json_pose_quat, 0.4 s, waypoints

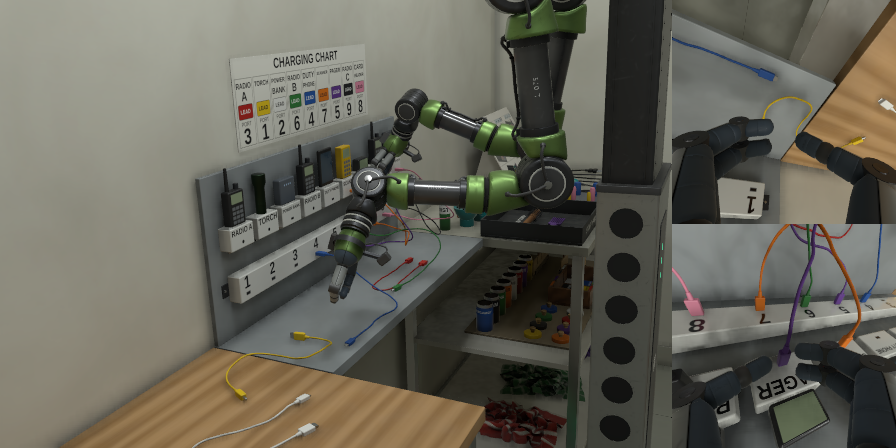R 573 -152 225, 42 39 -82, -23 92 32, 22, tips 0 -20 130, 12 19 130, -12 18 130. L 391 416 112, 28 13 -95, -29 96 4, 21, tips 0 20 129, 12 -18 131, -12 -19 131. Base. Camera -281 1555 646, 48 -83 -27, -87 -49 -6
{"right": {"position": [0.573, -0.152, 0.225], "rotation": [0.235, -0.077, 0.951, 0.188], "gripper": 0.022, "thumb": [0.000, -0.020, 0.130], "index": [0.012, 0.019, 0.130], "middle": [-0.012, 0.018, 0.130]}, "left": {"position": [0.391, 0.416, 0.112], "rotation": [0.149, -0.142, 0.978, 0.044], "gripper": 0.021, "thumb": [0.000, 0.020, 0.129], "index": [0.012, -0.018, 0.131], "middle": [-0.012, -0.019, 0.131]}, "base": [0.000, 0.000, 0.000]}

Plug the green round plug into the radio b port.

{"right": {"position": [0.551, -0.159, 0.244], "rotation": [0.292, -0.088, 0.934, 0.185], "gripper": 0.021}, "left": {"gripper": 0.022, "index": [0.012, -0.019, 0.131], "middle": [-0.012, -0.018, 0.131]}}
